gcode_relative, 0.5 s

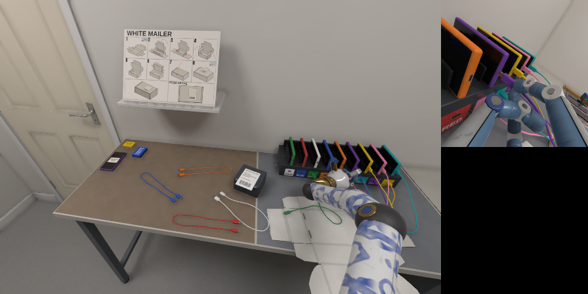R 752 -316 113, 55 -83 2, -83 -55 -2, 13, tips 0 28 101, 7 3 144, -7 3 144. Base. Camera 26 166 721, 79 13 -60, 17 -99 0

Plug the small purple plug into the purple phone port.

G91 G1 X5.8 Y-8.7 Z-4.9 A0.0 B0.0 C0.0 S0.0
